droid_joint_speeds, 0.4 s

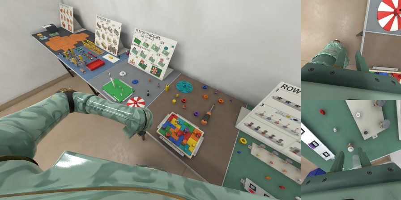R joints 91 114 -119 93 -117 71 100, 151 -669 66, -9 -9 -99, 69 -73 0, 40. L joints 62 29 -92 130 104 -141 28, 300 127 83, 15 24 -96, 82 -58 -1, 28. Torso joints 357. Base. Camera 132 13 585, 59 11 -80, 19 -98 0

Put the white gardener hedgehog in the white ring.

[-0.02, 0.01, -0.01, 0.00, 0.02, -0.07, -0.15, 0.64, 0.00, 0.00, 0.00, 0.00, 0.00, 0.00, 0.00, 0.74, 0.000, 0.000, 0.000, 0.000]
